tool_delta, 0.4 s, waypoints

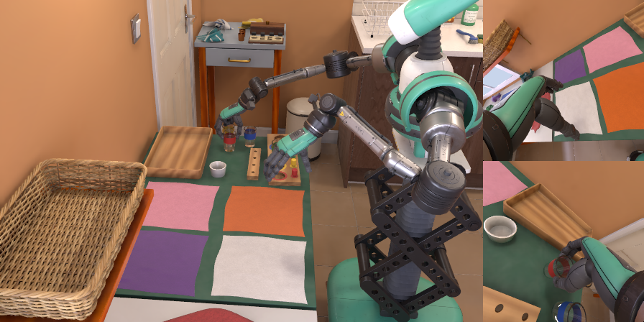R -40 927 1723, 0 100 0, -100 0 9, 41, tips 15 17 124, 24 73 125, 6 73 125, -10 41 57, -21 40 52. L 132 747 1187, 0 100 0, 98 0 20, 96, tips 15 12 123, 21 -106 124, 4 -106 125, -13 -107 122, -28 -104 102. Base. Camera 1782, 0 52 86, 100 -1 0

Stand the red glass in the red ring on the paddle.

R507491463500500500485t501517497i499492498m500492498r500501499l500500500 L500500500 B500500500
